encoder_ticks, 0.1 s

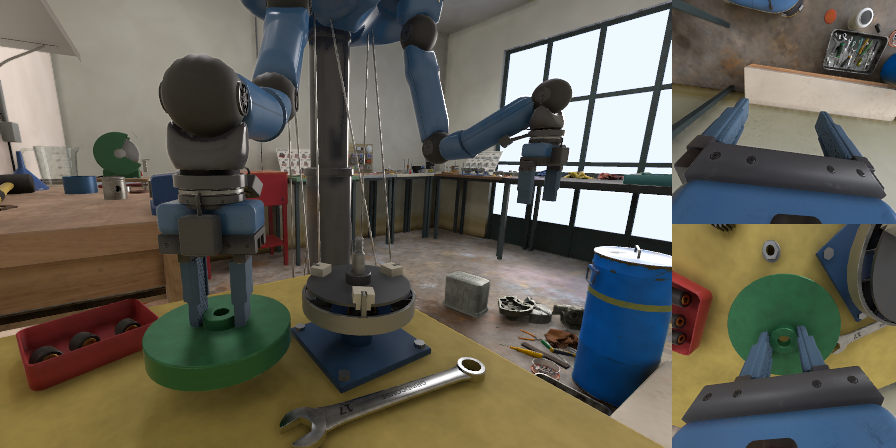R joints 29 36 51 0 -87 -1, 566 -491 82, 0 -1 -100, 47 88 -1, 37. L joints 3 12 104 0 -115 -3, 494 237 163, 0 0 -100, 0 100 0, 94. Torso joints 834. Base. Camera 906 -532 248, -86 47 -20, 48 88 1
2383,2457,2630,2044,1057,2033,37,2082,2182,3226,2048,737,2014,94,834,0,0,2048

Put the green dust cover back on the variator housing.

2373,2443,2739,2044,960,2042,27,2082,2182,3225,2048,738,2014,94,834,0,0,2048
